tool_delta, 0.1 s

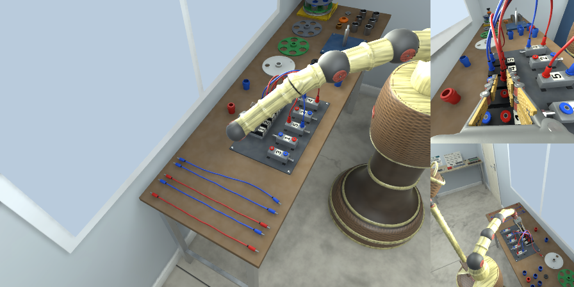R 94 1076 1029, 43 46 77, 84 11 -53, 23. Base. Camera 2012, -9 78 62, 99 11 0

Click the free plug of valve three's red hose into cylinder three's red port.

R505499460500500500500 B500500500
